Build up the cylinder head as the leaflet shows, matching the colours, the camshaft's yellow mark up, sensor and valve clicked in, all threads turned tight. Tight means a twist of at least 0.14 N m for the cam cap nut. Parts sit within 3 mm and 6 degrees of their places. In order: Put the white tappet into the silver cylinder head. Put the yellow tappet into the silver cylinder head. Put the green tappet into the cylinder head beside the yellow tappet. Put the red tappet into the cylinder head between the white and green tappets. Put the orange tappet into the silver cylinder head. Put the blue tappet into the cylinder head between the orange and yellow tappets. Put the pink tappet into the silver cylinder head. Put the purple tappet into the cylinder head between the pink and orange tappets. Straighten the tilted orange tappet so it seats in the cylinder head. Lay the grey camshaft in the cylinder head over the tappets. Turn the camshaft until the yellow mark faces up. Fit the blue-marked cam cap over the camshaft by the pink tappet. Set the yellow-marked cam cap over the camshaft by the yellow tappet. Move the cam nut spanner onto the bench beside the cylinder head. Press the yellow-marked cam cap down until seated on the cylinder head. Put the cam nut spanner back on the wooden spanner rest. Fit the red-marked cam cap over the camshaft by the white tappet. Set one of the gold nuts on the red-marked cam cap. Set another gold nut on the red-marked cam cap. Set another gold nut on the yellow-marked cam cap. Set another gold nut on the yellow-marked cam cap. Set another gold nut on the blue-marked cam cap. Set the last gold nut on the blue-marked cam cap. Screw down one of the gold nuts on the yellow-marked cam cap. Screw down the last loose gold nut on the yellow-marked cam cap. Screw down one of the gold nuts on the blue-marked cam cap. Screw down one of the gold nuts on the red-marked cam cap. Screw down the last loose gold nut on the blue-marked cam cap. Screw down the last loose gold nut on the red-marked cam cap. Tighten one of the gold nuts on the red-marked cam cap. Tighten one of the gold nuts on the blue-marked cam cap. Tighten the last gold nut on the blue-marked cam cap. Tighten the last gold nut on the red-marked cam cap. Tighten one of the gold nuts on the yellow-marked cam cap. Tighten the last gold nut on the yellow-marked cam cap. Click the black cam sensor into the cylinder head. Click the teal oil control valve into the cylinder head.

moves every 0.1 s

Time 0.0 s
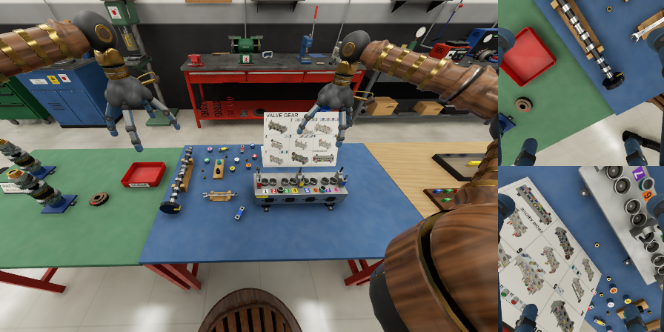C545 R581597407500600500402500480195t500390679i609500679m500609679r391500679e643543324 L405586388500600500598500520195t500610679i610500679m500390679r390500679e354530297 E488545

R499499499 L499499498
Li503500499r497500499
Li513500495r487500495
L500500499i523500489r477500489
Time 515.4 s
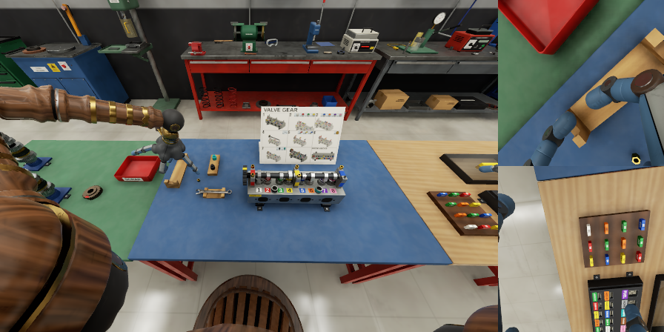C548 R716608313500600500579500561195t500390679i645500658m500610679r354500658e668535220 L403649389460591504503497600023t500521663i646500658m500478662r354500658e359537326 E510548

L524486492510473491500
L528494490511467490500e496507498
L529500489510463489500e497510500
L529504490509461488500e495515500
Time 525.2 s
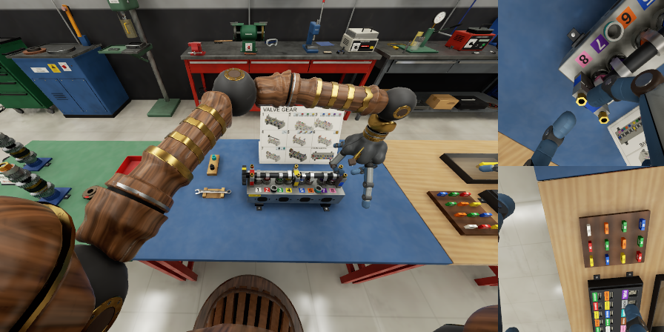C548 R715608313500600500579500561195t500390679i645500658m500610679r354500658e666535220 L595625355500600500400500502034t500527668i644500659m500474668r356500659e490547356 E510548

Lt500564518m500431518
Lt500567508i501500499m500427508
Lt500551497m500447498
Lt500527495m500472495
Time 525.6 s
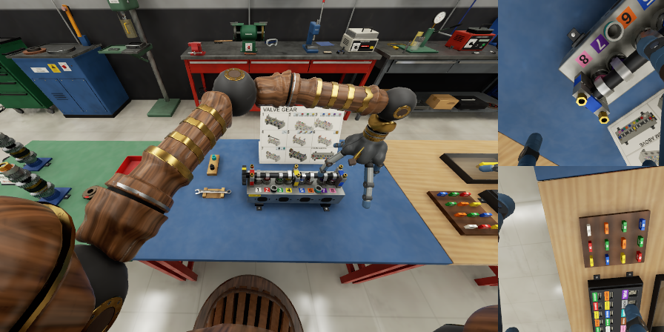C548 R715608313500600500579500561195t500390679i645500658m500610679r354500658e666535220 L595625355500600500400500502186t500603681i645500658m500397681r356500659e490547356 E510548

Lm500489497
hold
hold
hold
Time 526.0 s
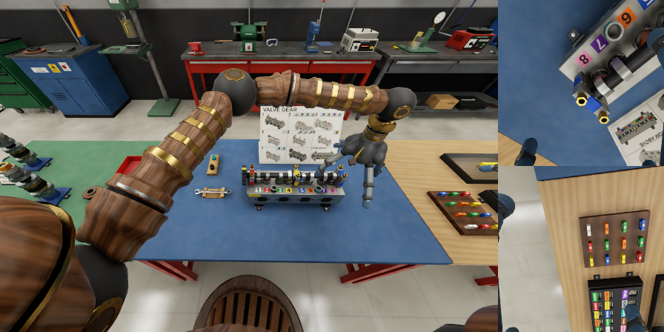C548 R715608313500600500579500561195t500390679i645500658m500610679r354500658e666535220 L595625355500600500400500502195t500610679i646500657m500390679r356500659e490547356 E510548

L498495499500497500500t500498500m500501500
L497491499500494500500t500489500m500507500
L496488500500491500500t500487500m500512500
L494487500500488500500t500489500m500511500
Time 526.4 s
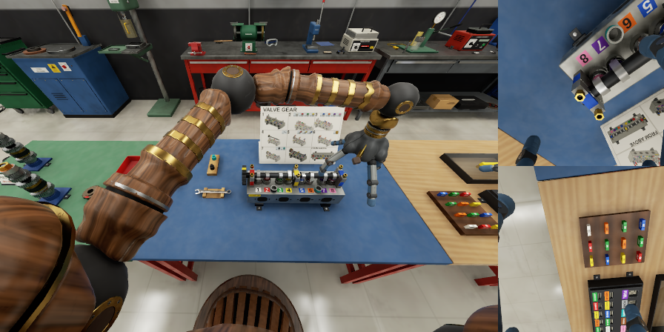C548 R715608313500600500579500561195t500390679i645500658m500610679r354500658e666535220 L594621355500600500400500491178t500598679i646500657m500400679r356500659e489545356 E510548

L493485501500486500500t500493500m500511500
L491484501500484500500t500495500m500511500e497489499
L488484501500480500500t500496500m500511500e493488500
L486485501500477500500t500495500m500511500e490489501
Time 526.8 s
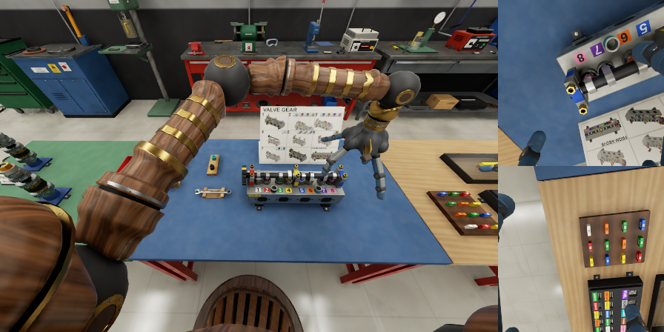C548 R715608313500600500579500561195t500390679i645500658m500610679r354500658e666535220 L590615356500600500407500464158t500591679i646500657m500413679r356500659e486540356 E510548

L484486502500475500500t500493500m500511500e490489501
L483488502500474500500t500492500m500511500e489489501
L482489501500474500500t500492500m500511500e488491502
L481491501500473500500t500492500m500512500e488491502
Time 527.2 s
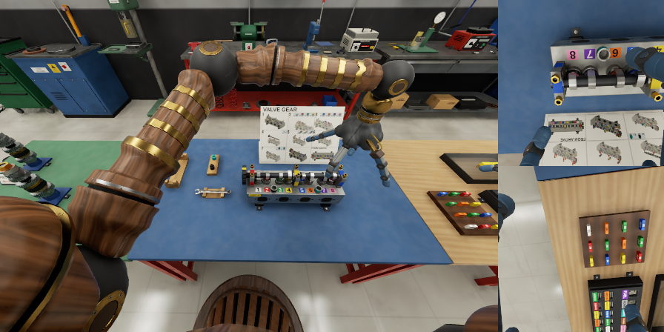C548 R715608313500600500579500561195t500390679i645500658m500610679r354500658e666535220 L583610357500600500428500430135t500581679i646500657m500426679r356500659e479535357 E510548

L482493501500473500500t500492500m500512500e488490501
L482495500500473500500t500492500m500512500e488491501
L481496499499473500500t500492500m500512500e488492501
L481497500499473500500t500491500m500512500e486500504
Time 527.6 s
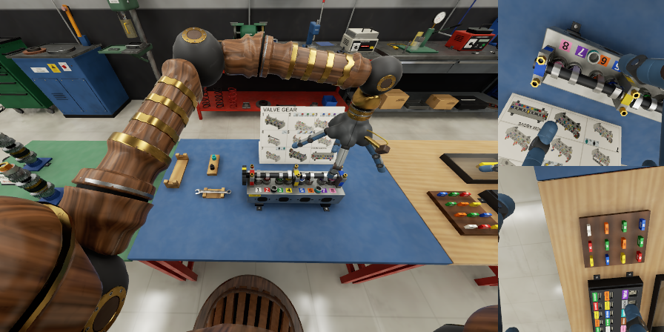C548 R715608313500600500579500561195t500390679i645500658m500610679r354500658e666535220 L575609358500600500463500407110t500571679i646500657m500441679r356500659e472529358 E510548

L481498499500473500500t500489500m500512500e485509507
L481499499500473500500t500488500m500513500e487505505
L481501499500473500500t500488500m500513500e487503504
L481501499500473500500t500488500m500513500e487509506
